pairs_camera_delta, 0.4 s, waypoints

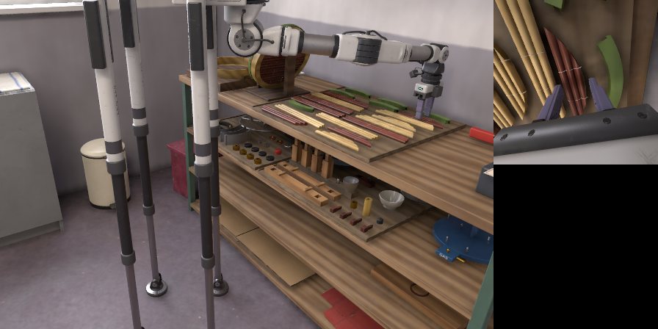R 660 -189 1561, -2 89 45, 80 -26 55, 46. Base. Camera 1365, 2 -90 -44

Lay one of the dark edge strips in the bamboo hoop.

position x=+3 y=+4 z=+4 rotation rx=+0.0 ry=+0.1 rz=-0.1 | base forward=+0 left=+0 turn_left=+0.0
